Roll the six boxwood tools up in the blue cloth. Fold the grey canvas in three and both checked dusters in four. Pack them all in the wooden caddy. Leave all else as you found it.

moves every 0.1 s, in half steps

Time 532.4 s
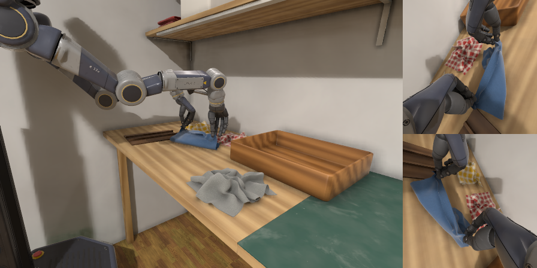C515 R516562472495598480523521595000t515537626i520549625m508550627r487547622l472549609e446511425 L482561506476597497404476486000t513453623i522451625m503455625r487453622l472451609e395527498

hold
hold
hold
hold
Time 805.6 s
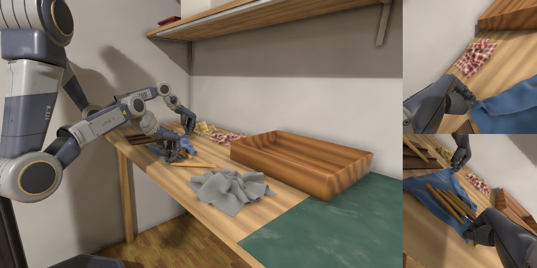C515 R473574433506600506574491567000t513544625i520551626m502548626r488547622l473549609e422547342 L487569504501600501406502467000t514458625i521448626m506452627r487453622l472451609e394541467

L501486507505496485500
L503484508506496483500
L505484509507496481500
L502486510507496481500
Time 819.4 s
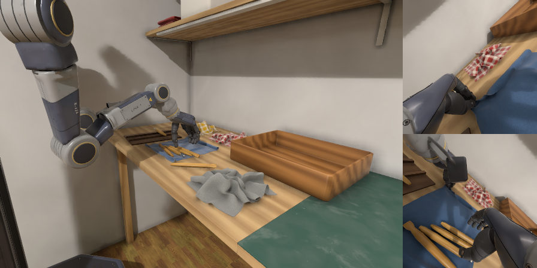C515 R485567459502600502576497565058t515510625i521583626m504583626r487584622l473586609e421548384 L491573510525596510411527464000t514459625i521448626m506452626r487453622l472451609e385546463

R480512495
R492518498
R497522501
R500522500
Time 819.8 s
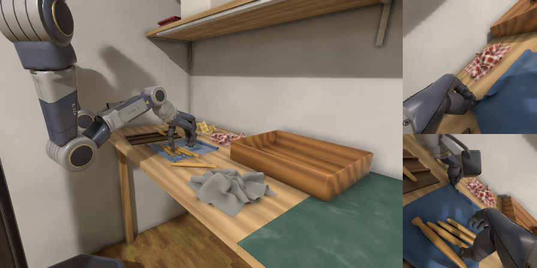C515 R482570459502600502576498565058t515510625i521583626m504583626r487584622l473586609e421549381 L491573510525596510411527464000t514459625i521448626m506452626r487453622l472451609e385545463

R499518497
R499512497
R498508499
R498506499
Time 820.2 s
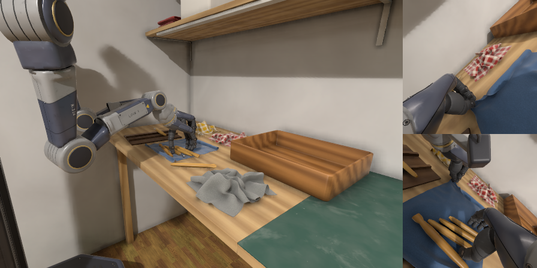C515 R482574459501600501576498565058t515510625i521583626m504583626r487584622l473586609e421549379 L491573510525596510411527464000t514459625i521448626m506452626r487453622l472451609e385545463

hold
hold
R500500500t500505500i500496500m500495500r500496500l500495500
R502500501t500513500i500488500m500488500r500488500l500487500
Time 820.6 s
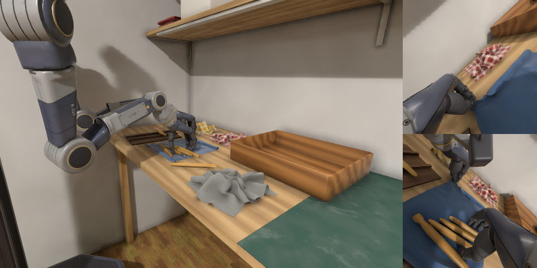C515 R482575459501600501576498565057t515510625i521582626m504582626r487583622l473585609e421549379 L491573510525596510411527464000t514459625i521448626m506452626r487453622l472451609e385545463

Rm500487500l500487500
R503500499t500511500i500494500m500494500r500495500l500495500
R502500501t500499500i500496500r500495500l500497500
R502500501t500504499i500496499m500497499r500492500l500494500
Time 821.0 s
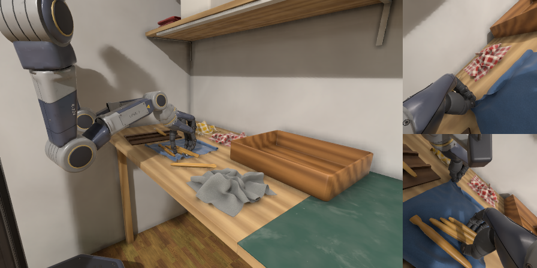C515 R483575459501600501576498565039t515518625i521572626m504573626r487572622l473573609e421549380 L491573510525596510411527464000t514459625i521448626m506452626r487453622l472451609e385545463

R502502501t501509498i500493499m500495499
R502500501t501512498i500493499m500495499r500497499
R502500501i500494499r501496499
R502500501t500513498l500499500
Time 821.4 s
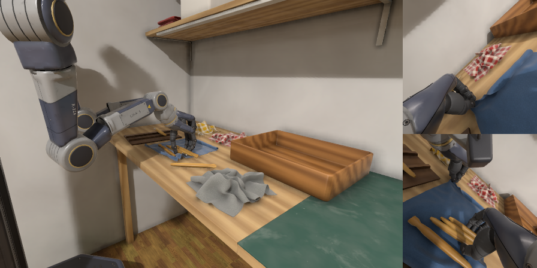C515 R483575460501600501576498565037t516518625i521570626m504570626r487569622l473567609e421549381 L491573510525596510411527464000t514459625i521448626m506452626r487453622l472451609e385545463

Rm500497499r500498499l500499500
Ri500494499r500497499
Rl500499500
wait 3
R499498497
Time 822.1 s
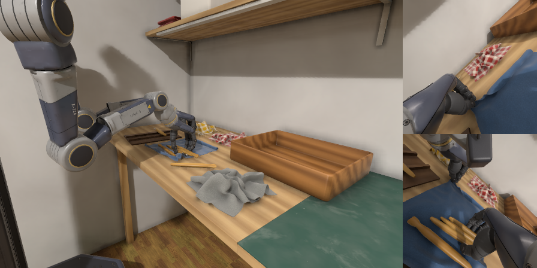C515 R484575460501600501576498565037t516518625i521570626m504570625r487569622l473566609e421549381 L491573510525596510411527464000t514459625i521448626m506452626r487453622l472451609e385545463

R501496498
R500496500
R496496503
R495498506t500503500i500501500m500501500r500503500l500506500
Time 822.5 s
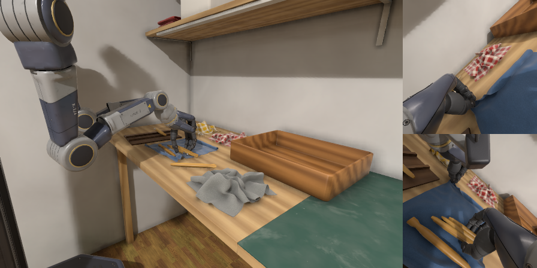C515 R484574460502600502576498565032t515522624i521569626m504569625r487567621l473566609e421549381 L491573510525596510411527464000t514459625i521448626m506452626r487453622l472451609e385545463

R495500511r500504500
R494500513
R492498512t500503500r500501500
R493498510m499499500
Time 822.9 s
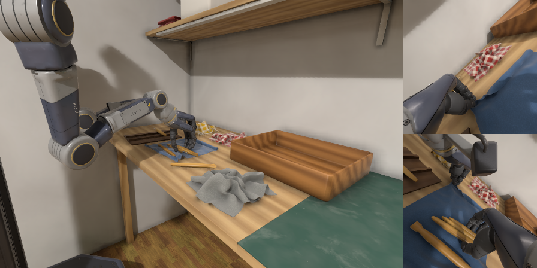C515 R483574463501600501576498565034t515522625i521571626m504571625r487571621l473572609e421548383 L491573510525596510411527464000t514459625i521448626m506452626r487453622l472451609e385546463

Rt500504500i500498499
hold
Rt500505499i499497499m500498500
Rt500505499
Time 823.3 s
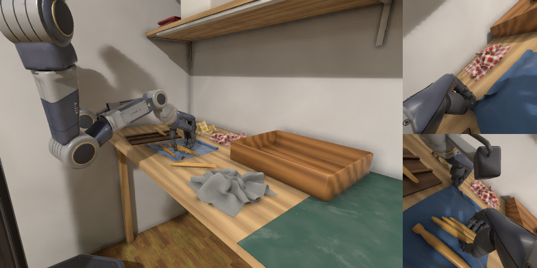C515 R482574464502600502576498565034t515522625i521571625m503571626r487570621l473572609e421548384 L491573510525596510411527464000t514459625i521448626m506452626r487453622l472451609e385545463

Rt500506499i500496500m501497500
Ri500496500
Rm501496499
Rt500507499i500495500m500495499
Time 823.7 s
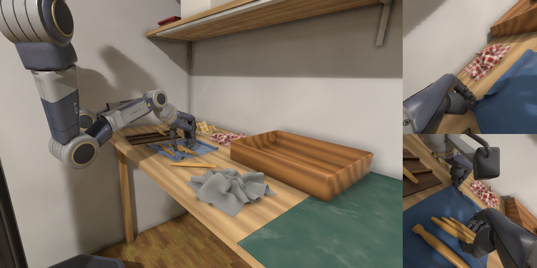C515 R482574464502600502576498565034t515522625i521571626m504571626r487570621l473572609e421548384 L491573510525596510411527464000t514459625i521448626m506452626r487453622l472451609e385545463

R498502499
Rt500507499i500495499m500496499
hold
hold
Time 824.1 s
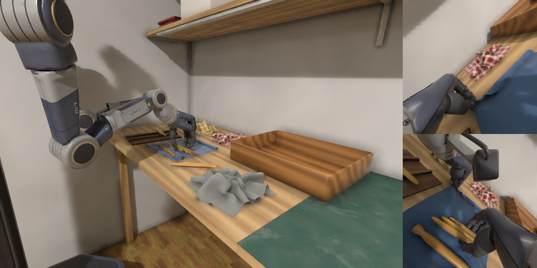C515 R482573464502600502576497565032t515523625i521570626m504570626r487570621l473572609e421548384 L491573510525596510411527464000t514459625i521448626m506452626r487453622l472451609e385545463

hold
Rt501508498m500497499
Ri500495499
Ri500496499m500498499r500493500l500494500 Lt504473487i498516493m499508495r500499500l500499500
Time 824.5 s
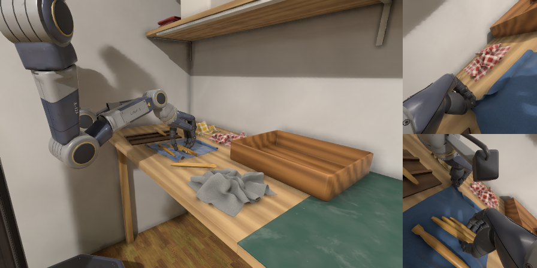C515 R482573464502600502576497565031t515523624i521570626m504569625r487570621l473572609e421548384 L491573510525596510411527464000t514459625i521448626m506452626r487453622l472451609e385545463

Rt501510498i500495499m500497499 Lt503488494i499505497m499499498r500492501l499493501
Rt500508499 Lt501506499i499490501m498487499r500487501l499486501
Lt500515500i496484500m499484498r500485500l499484500
Ri500498500m500499500 Lt502518501i499483500m499485499r501491499l501490499
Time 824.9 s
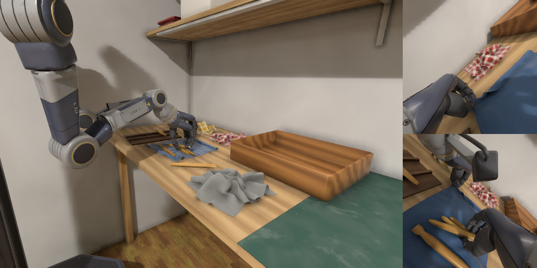C515 R482574464502600502576497565021t515531623i521566625m504567624r487563621l473566609e421548384 L491573510525596510411527464006t515462623i522442626m504441625r487441622l471439610e385546463

Rt500495501i500501501m500500501r500504500l500504500 Lt500512501i499491499m500492500r500492499l501494499
Rt500494501 Lt500504501i499497500r500495500l501496500
Rt500493502i500501501r500504500 Lm500501500
Rt500497501 Lt500499500m500501500l500498500
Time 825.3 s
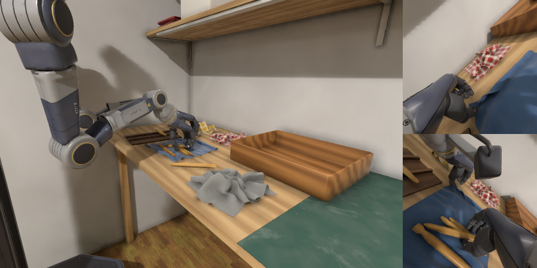C515 R482574464502600501576498565026t515526624i521568626m504567625r487567621l473570609e421548384 L491573510525596510411527464025t515473625i521433626m504433625r487433622l472432610e385546463

Rt499500500
Rt500502499i500500499 L498500499
L498502499
hold
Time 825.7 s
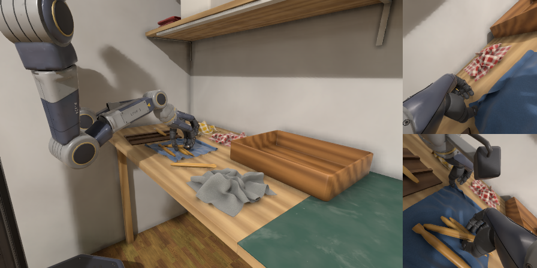C515 R482574464501600501576498565026t515526624i521567625m504567625r487568622l473570609e421548384 L491573510525596510411527464024t515473624i521433626m504434625r487433622l472431609e385546463

hold
hold
hold
L501496498
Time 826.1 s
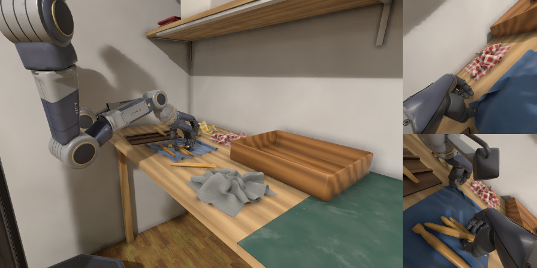C515 R482574464502600501576498565026t515527624i521568625m504567625r487568622l473570609e421548384 L491574510525596510411527464024t515473624i521433626m504434625r487433622l472431609e385546463

L499486497
L496476498
R499498497 L496468500
L496464500
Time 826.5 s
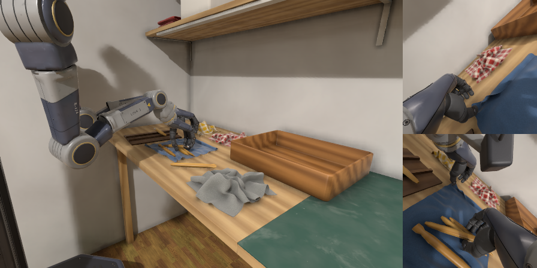C515 R482574464502600502576498565026t515527624i521568625m504567625r487568622l473570609e421548384 L490569510525596510411527464024t515473624i521433626m504434625r487433622l472431609e386545463

R498498499 L494464499
L491468500
R499498502500502500500 L483474503499498502500
R498498504 L472478507498494504500
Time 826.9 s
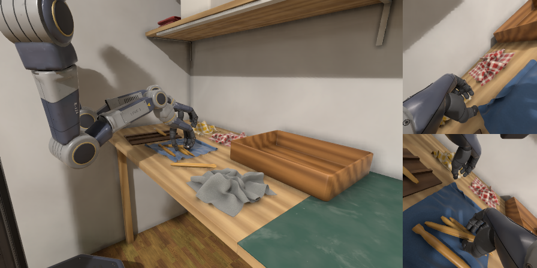C515 R482574464501600501576498565026t515527624i521568625m504567625r487568622l473570609e421548384 L488563510525596510411527463024t515473624i521433626m504434625r487433622l472431609e386545464

R497498507 L459482511497490507500
R495498511500502500500 L446484516495488511500
R496498513501504498500 L433484519494486513500
R495498515501504498500 L426486524493482514500
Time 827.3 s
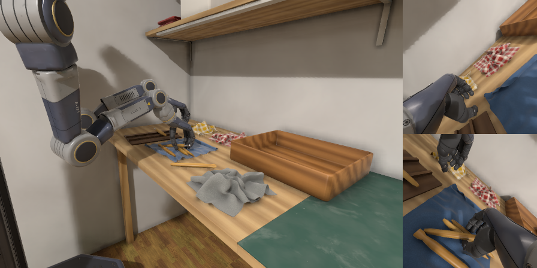C515 R482574466502600501577498564026t515526624i521568625m504567625r487568622l473570609e421547386 L477559514517598509413519454024t515473624i521433626m504434625r487433622l472431609e384546463

R494498517500504500500 L423488525490482515500
R496498518 L422488522490482515500
R497500516500504500500 L427488522491482514500
R497500512 L435490520491484514500
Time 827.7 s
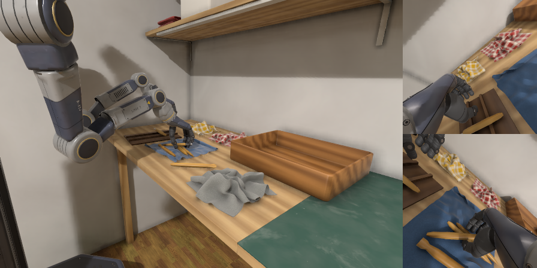C515 R481574470502600501579498561026t515526624i521568625m504567625r487568622l473570609e420546389 L460557519506600504419507441024t515473624i521433626m504434625r487433622l472431609e381547463

R496498509 L447492517493486510500
R497498507500502500500 L461492512497490507500
L479496506497496505500
L494498499
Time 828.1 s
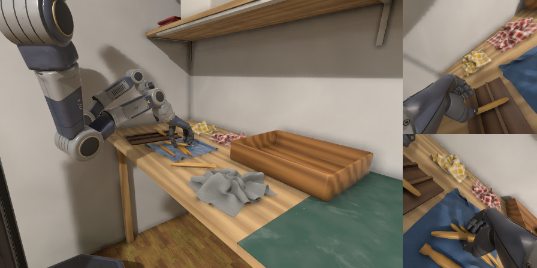C515 R480574472502600501580498560026t515526624i521568625m504567625r487568622l473570609e420546391 L451556522500600500424500435024t515473624i521433626m504434625r487433622l472431609e381547464

hold
hold
hold
hold
R498498499500492500500i500501500r500497500l500497500
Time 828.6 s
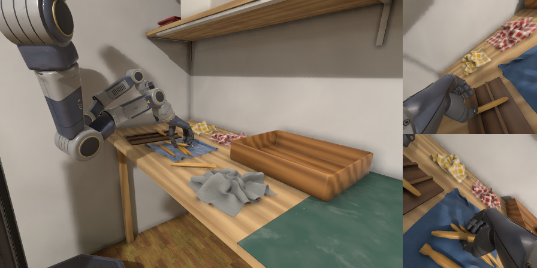C515 R480574472502600501580498560026t515526624i521568625m504567625r487568622l473570609e420546391 L451556522500600500424500436024t515473624i521433626m504434625r487433622l472431609e381546464

R496498498498482499500t501505500i500498500m500499500
R495496497496474498500t500502500m500497500
R492494498496470498500i500499500m500499500
R492494498496470498500t500505499i500497500m500497500
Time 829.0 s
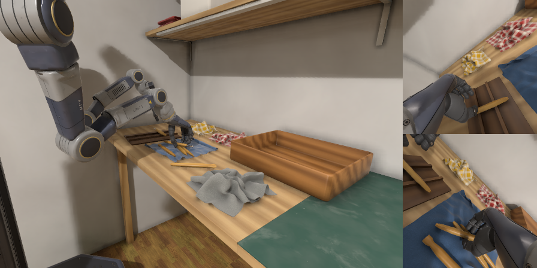C515 R479573472503600499568499574022t515529624i521566625m504565625r487565621l473567609e421546390 L451556522500600500424500436024t515473624i521433626m504434625r487433622l472431609e381546464

R492496498496470498500t501510497i500495499m500497499
R495496497498476499500t500500501i500498500m500499500
R495496497498482499500t500499500
R496498498501490498500t500502500i500499500m500499500
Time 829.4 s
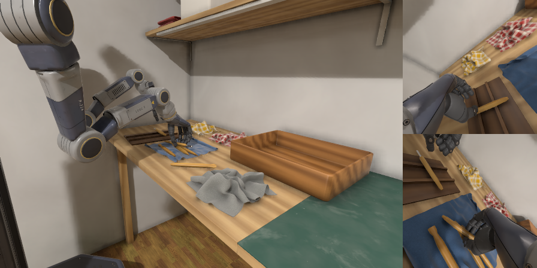C515 R478572472504600498554500584015t515533623i521563625m504563625r487565621l473567609e423546390 L451556522500600500424500436024t515473624i521433626m504434625r487433622l472431609e381546464

Rt500497500i500501500m500501500
R499498497500500500500
Rt499495501
hold
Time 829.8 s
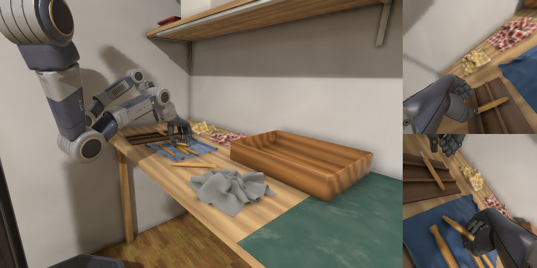C515 R478572472504600498552500586019t515530624i521564625m504564625r487565621l473567609e423546389 L451556522500600500424500436024t515473624i521433626m504434625r487433622l472431609e381546464

hold
Rt500504500i500497500m500495500r500495500l500495500
hold
Rt500505500i500497500r500495500l500495500
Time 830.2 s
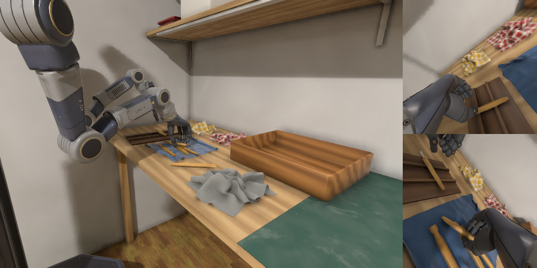C515 R478572472504600498552500586015t515532624i521563625m504561625r487561622l473563609e423546389 L451556522500600500424500436024t515473624i521433626m504434625r487433622l472431609e381546464

Rt500504500i500496500m500495500r500495500l500495500
Rm500495500r500495500l500495500
Rt500499500i500496500m500501500r500495500l500495500
Rt501508498i500498499m500499499r500498500l500498500
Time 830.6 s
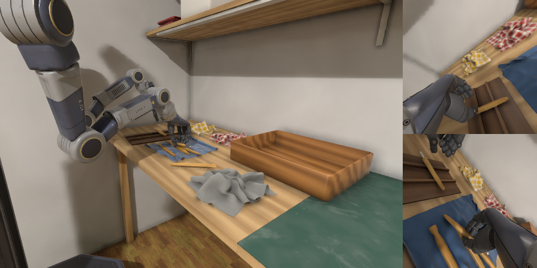C515 R478572472504600498552500586011t515533625i521560625m504558626r487556622l473558609e423546389 L451556522500600500424500436024t515473624i521433626m504434625r487433622l472431609e381546464

Rt502519493i500493497m500497498
Rt503528488i499489495m500493497
Ri499486495r501496498
Rt502524490m501492497r501494498
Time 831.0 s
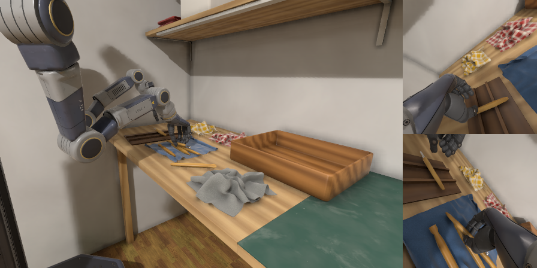C515 R478572472504600498552500586007t516538623i521561625m503559625r487556622l473557609e423546389 L451556522500600500424500436024t515473624i521433626m504434625r487433622l472431609e381546464

Ri499484494m501491496r501495498l500499500
hold
Rt501523490r500498499
hold
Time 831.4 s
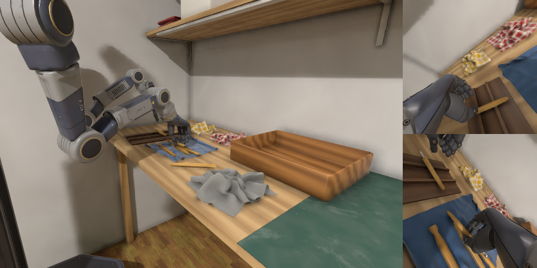C515 R478572472504600498552500586007t517537623i520561625m504558625r488553621l473556609e423546389 L451556522500600500424500436024t515473624i521433626m504434625r487433622l472431609e381546464

hold
hold
hold
R498494499
R498490499t500523490r500499500
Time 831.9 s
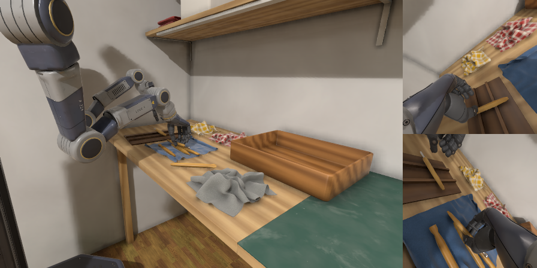C515 R478572472504600498552500586007t516537623i520561625m504558625r488553621l473556609e423546389 L451556522500600500424500436024t515473624i521433626m504434625r487433622l472431609e381546464

R501486498
R501484498
R499486497
R499488497
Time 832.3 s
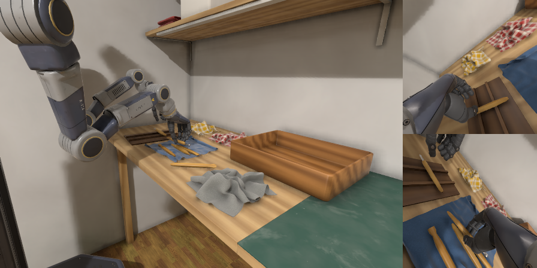C515 R478569472504600498552500586007t516537623i520561625m504558625r487553621l473556609e423546390 L451556522500600500424500436024t515473624i521433626m504434625r487433622l472431609e381546464

hold
Rt499523490
hold
hold
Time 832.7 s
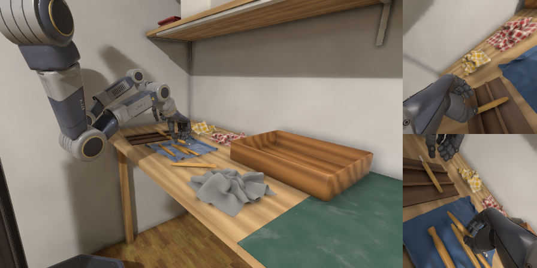C515 R478568472504600498552500586007t516537623i520561625m504558625r487553621l473556609e423546391 L451556522500600500424500436024t515473624i521433626m504434625r487433622l472431609e381546464

R511500505500504500500e497494516
R524504510501508503500
R531504513501512503500
R536506513502514501500
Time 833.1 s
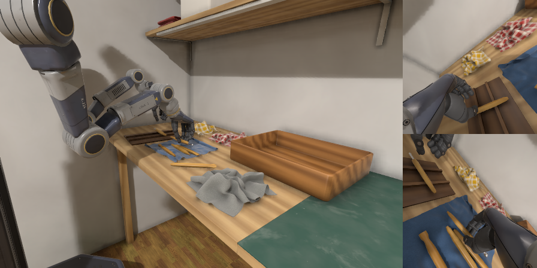C515 R481569474503600498555500583007t516537623i520561625m504558625r487553621l473556609e423544395 L451556522500600500424500436024t515473624i521433626m504434625r487433622l472431609e381547464

R530506512502512501500
R521506508502508501500t498522491i501483494
R510508503
R503510499
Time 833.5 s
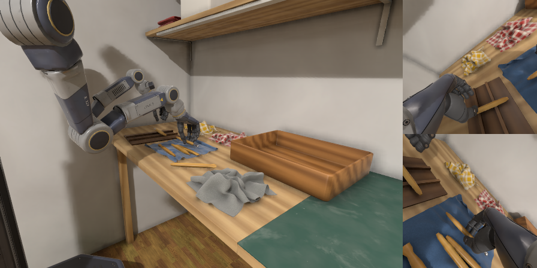C515 R487571477502600498561500579008t515536624i522560625m504558625r487554621l473556609e425543398 L451556522500600500424500436024t515473624i521433626m504434625r487433622l472431609e381547464

R501512498t499524490i499486495
R498512499
R498512499
R499508497
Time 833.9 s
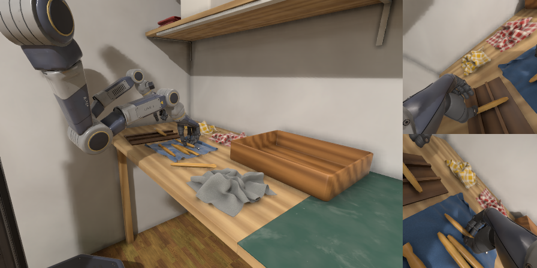C515 R487574477502600498561500579008t514536624i522559625m504558625r487555622l473556609e425543397 L451556522500600500424500436024t515473624i521433626m504434625r487433622l472431609e381547464

R499504497
hold
hold
hold
Rt500513496i499493498m500496498r500498499
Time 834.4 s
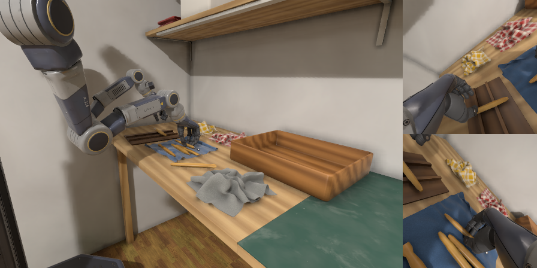C515 R487575477502600498561500579008t514536624i522559625m504558625r487555622l473556609e425543397 L451556522500600500424500436024t515473624i521433626m504434625r487433622l472431609e381547464

Rt501500500i500499500m500499500r500499500
Rt500499500i500501500m500502500r500502500l500502500
Rt500498500i500503500m500503500r500504500l500503500
Rt499497500i500504500m500504500r500504500l500505500
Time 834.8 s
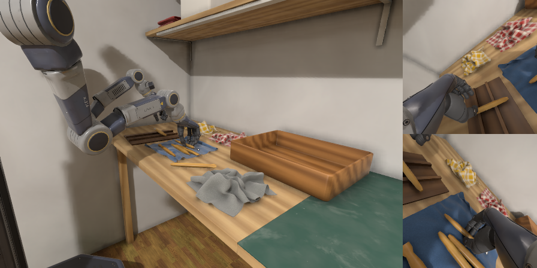C515 R487575477502600498561500579012t515534624i522561625m504560625r487556622l473558609e425543397 L451556522500600500424500436024t515473624i521433626m504434625r487433622l472431609e381547464

Rt499497500i500504500m500504500r500504500l500504500
Rt500497500i500502500r500506500l500506500
Rt500498500m500502500r500506500l500506500
Ri500499500r500505500
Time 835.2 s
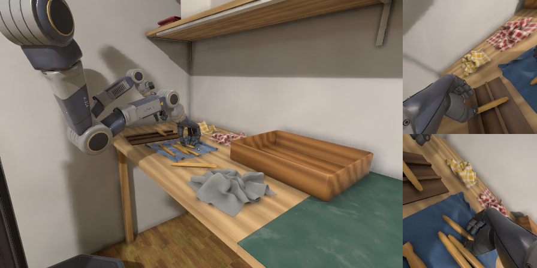C515 R487575477502600498561500579019t515530624i522565625m504564625r487563622l473564609e425543397 L451556522500600500424500436024t515473624i521433626m504434625r487433622l472431609e381547464

hold
hold
hold
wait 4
R499488497
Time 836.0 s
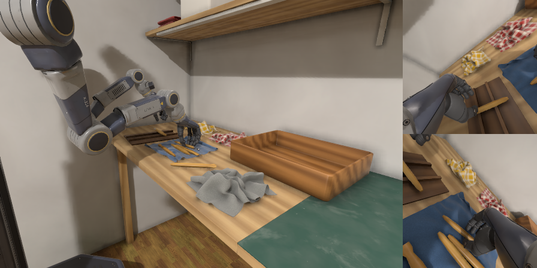C515 R487575477502600498561500579019t515530624i522564625m504564625r487565622l473567609e425543397 L451556522500600500424500436024t515473624i521433626m504434625r487433622l472431609e381547464

R499476497
R500470500
R500472500
R499478497
